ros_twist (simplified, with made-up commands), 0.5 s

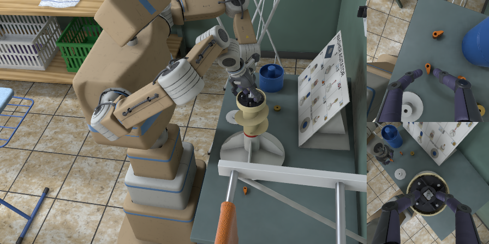R 403 0 344, 23 27 -94, 75 -66 0, 31, tips 0 -24 146, 0 24 146. L 328 325 42, -12 28 -95, 93 38 0, 22, tips 0 19 146, 0 -19 147. Base. Camera 542 -1032 1325, -25 65 -72, 97 23 -13

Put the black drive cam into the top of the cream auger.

right_twist: {linear: {x: 0.000, y: 0.000, z: 0.000}, angular: {x: 0.00, y: 0.00, z: 0.00}}
right_gripper: {position: 0.045}
right_thumb: {thumb_x: 0.000, thumb_y: -0.020, thumb_z: 0.001}
right_index: {index_x: 0.000, index_y: 0.018, index_z: 0.001}
left_twist: {linear: {x: 0.001, y: -0.001, z: -0.038}, angular: {x: 0.00, y: 0.00, z: 0.00}}
left_gripper: {position: 0.012}
left_thumb: {thumb_x: 0.000, thumb_y: -0.010, thumb_z: 0.000}
left_index: {index_x: 0.000, index_y: 0.011, index_z: 0.000}
cmd_vel: {linear: {x: 0.000, y: 0.000}, angular: {z: 0.000}}
